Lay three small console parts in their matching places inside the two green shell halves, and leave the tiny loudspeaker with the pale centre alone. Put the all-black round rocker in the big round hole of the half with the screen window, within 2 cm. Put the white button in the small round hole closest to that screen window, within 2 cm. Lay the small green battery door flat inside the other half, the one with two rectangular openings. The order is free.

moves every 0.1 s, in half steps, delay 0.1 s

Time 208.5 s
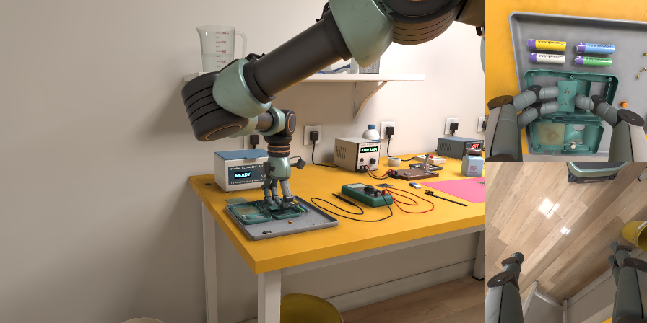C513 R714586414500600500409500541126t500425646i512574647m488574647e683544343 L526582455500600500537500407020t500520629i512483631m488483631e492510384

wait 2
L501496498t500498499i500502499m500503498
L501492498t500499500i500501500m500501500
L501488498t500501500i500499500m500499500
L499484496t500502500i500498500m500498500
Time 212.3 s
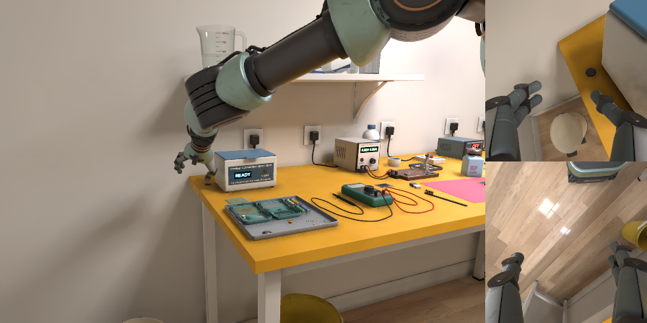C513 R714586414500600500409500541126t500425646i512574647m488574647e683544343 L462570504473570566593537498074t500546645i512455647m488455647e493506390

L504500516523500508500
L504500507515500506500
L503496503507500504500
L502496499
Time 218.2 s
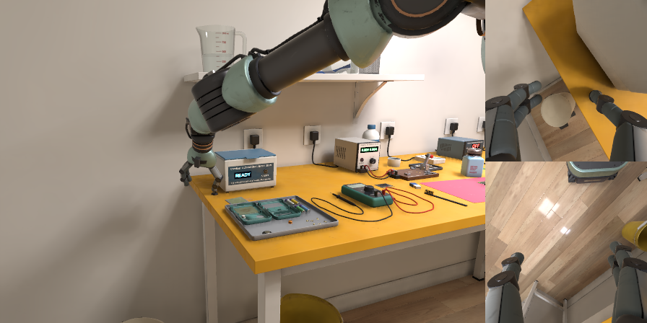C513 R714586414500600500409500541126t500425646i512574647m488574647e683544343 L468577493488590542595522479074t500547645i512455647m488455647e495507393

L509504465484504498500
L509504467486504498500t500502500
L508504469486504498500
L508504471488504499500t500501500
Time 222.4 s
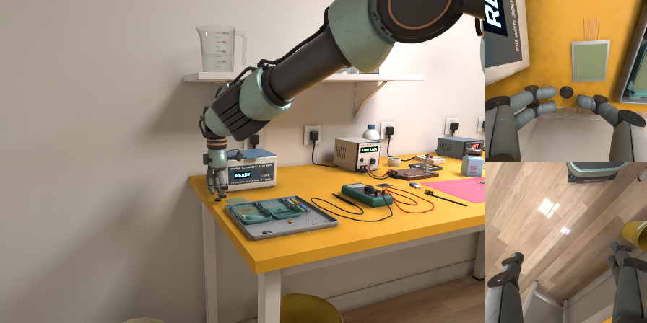C513 R714586414500600500409500541126t500425646i512574647m488574647e683544343 L484581477500600500538500407026t500522629i512479630m488479630e504512401

L501504496
L501506496
L501506496
L501506496
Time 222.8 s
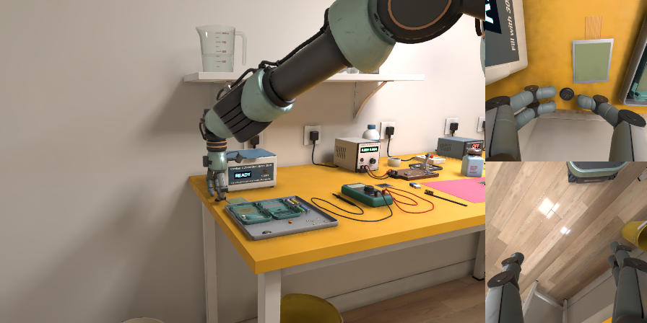C513 R714586414500600500409500541126t500425646i512574647m488574647e683544343 L483583477500600500538500407026t500522629i512479630m488479630e505512402

L501506496
L501506498
L501502498
L501496496
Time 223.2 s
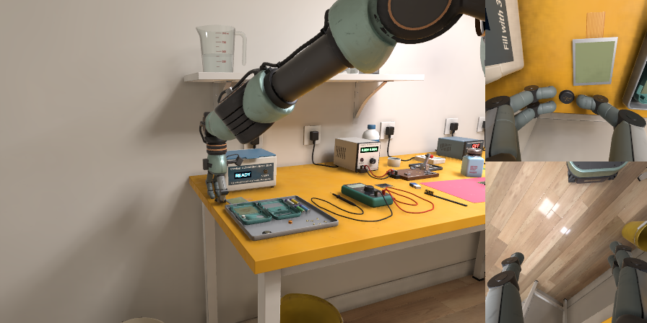C513 R714586414500600500409500541126t500425646i512574647m488574647e683544343 L483585477500600500538500407026t500522629i512479630m488479630e506513402

Li500499501
hold
hold
hold
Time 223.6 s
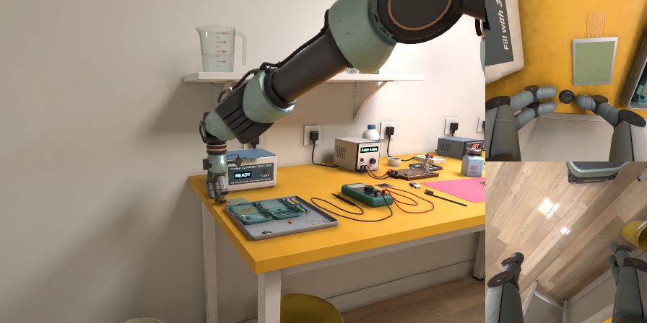C513 R714586414500600500409500541126t500425646i512574647m488574647e683544343 L483585477500600500538500407025t500522629i512479630m488479630e506513402

hold
Lt500498500i500502500m500502500
Lt500495500i500505500m500504500
hold
Lt500496500i500505500m500504500
Lt500497500i500505500m500504500
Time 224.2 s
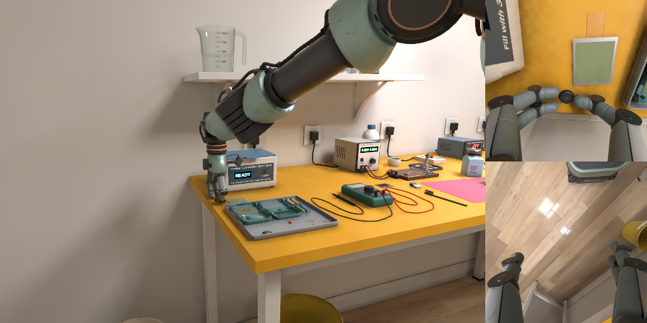C513 R714586414500600500409500541126t500425646i512574647m488574647e683544343 L483585477500600500538500407018t500518629i512483630m488483630e506513402

Li500505500m500504500
L502498499t500497500i500505500m500504500
Lt500501499i500501499m500501500
L501500496t500498498i500502499m500501499
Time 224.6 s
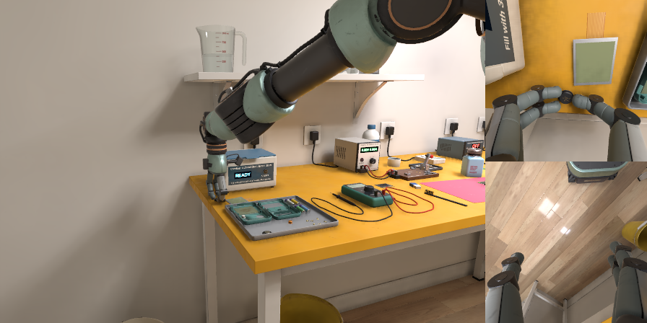C513 R714586414500600500409500541126t500425646i512574647m488574647e683544343 L483585477500600500538500407014t500517630i512486631m488485631e506513402

Li500502498
Lt500496498i500503499m500502499
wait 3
R501496498 L501498496
R501488498e499488502 L501488496e503490503
R501472498e499472502 L501474498e505476504
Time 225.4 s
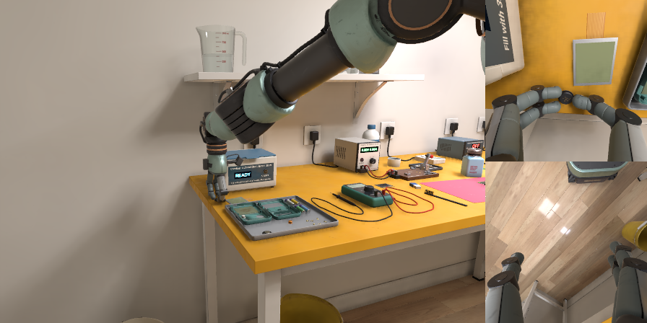C513 R714586414500600500409500541126t500425646i512574647m488574647e683544343 L483585477500600500538500407014t500517629i512486631m488485630e506513402

R501458498e501460502 L501458498e503462503
R501450496e501456502 L503446497e500456500
R501448496e501454504 L501442496e498454499
R501452498e501456504 L501448496e499456502
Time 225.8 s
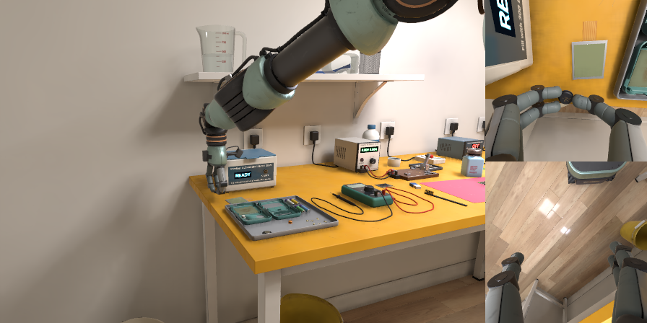C513 R714578414500600500409500540126t500425646i512574647m488574647e683537343 L483577477500600500538500407014t500517629i512486631m488485630e505505402

R501456498e501456504 L501454496e503460503
R501460498e499458502 L501460496e505462504
R501458498e501458502 L503458497e503460503
R501458496e501458502 L503458497e503462503
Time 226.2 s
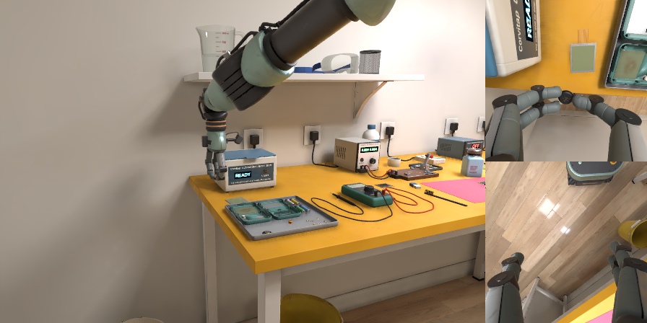C513 R714568414500600500409500541126t500425646i512574647m488574647e683527343 L483567477500600500538500407014t500517629i512486631m488485630e505496402

R501462496e499460502 L501458496e505462504
R501460496e499458502 L501458496e503462503
R501464498e499458502 L501462496e507462504
R501474498e500462500 L501472496e511468507
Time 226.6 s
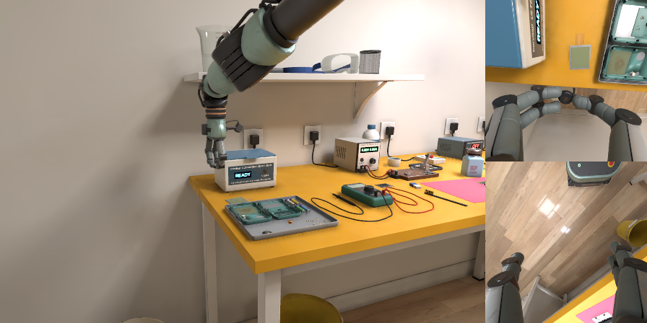C513 R714559414500600500409500541126t500425646i512574647m488574647e683519343 L483558477500600500538500407014t500517629i512486631m488485630e505487402

hold
hold
hold
hold
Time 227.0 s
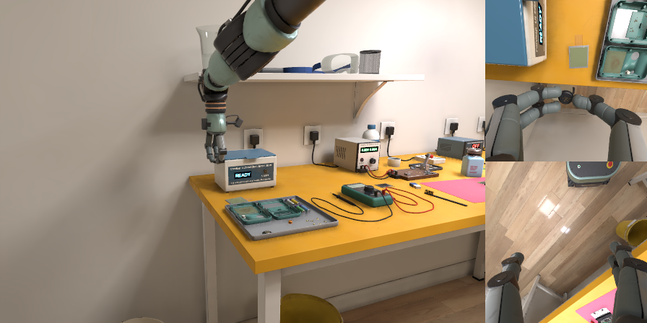C513 R714556414500600500409500541126t500425646i512574647m488574647e683514343 L483556477500600500538500407014t500517629i512486631m488485630e506483402

hold
L502498494503494505500
L505504489504486507500
L510512480506480508500
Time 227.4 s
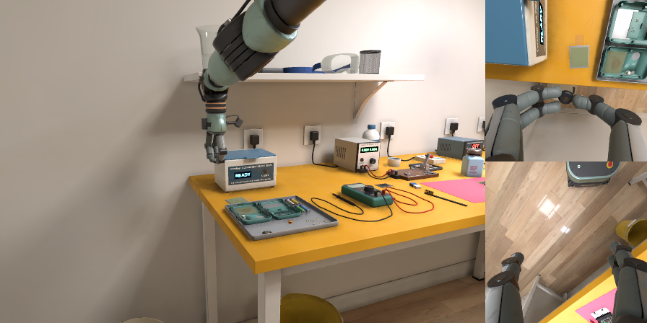C513 R714556414500600500409500541126t500425646i512574647m488574647e683514343 L483556477499600500540501408014t500517629i512486631m488485630e505483401

L518516474508474508500
L536524460509470506500
L552530446510470503500
L564534432505472497500t500497499m500503498
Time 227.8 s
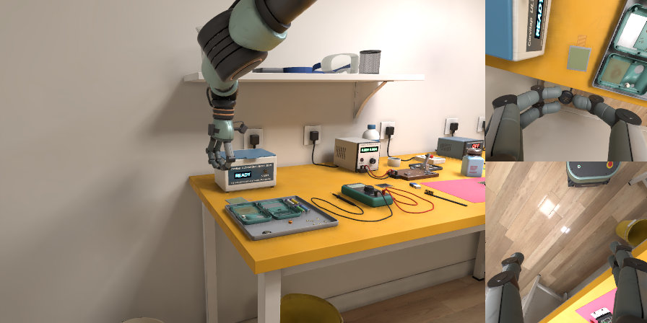C513 R714556414500600500409500541126t500425646i512574647m488574647e683514343 L487560472492600505556508417014t500517629i512486631m488485630e499484391

L567534427502474494500
L568534425498476491500
L564530426494480490500
L554528430494482490500
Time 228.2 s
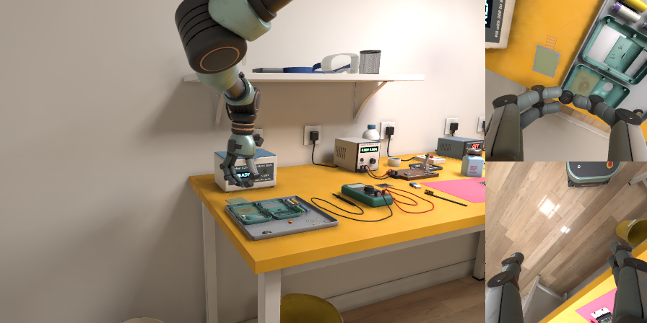C513 R714556414500600500409500541126t500425646i512574647m488574647e683514343 L502568457494600505571508430014t500517630i512486631m488486630e491481381

L546526438494484492500
L533522455495490495500
L522520471497494495500
L510510486
